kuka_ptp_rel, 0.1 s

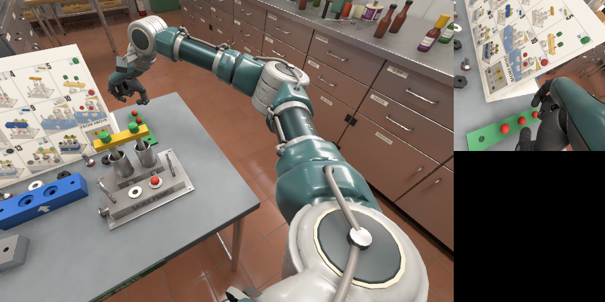R joints 82 50 -70 76 86 -65 -6, 671 -245 970, -1 2 -100, 87 49 0, 22, tips 17 21 106, 17 72 108, 6 43 74, -10 40 66, -22 39 59. Torso joints 628. Base. Head -47 49. Camera 108 -61 1347, 45 -48 -75, -73 -69 0

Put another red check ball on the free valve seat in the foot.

PTP_REL {A1 -1.65, A2 -0.01, A3 -0.04, A4 -0.15, A5 -0.45, A6 1.56, A7 -0.40}
GRIP(21.6)
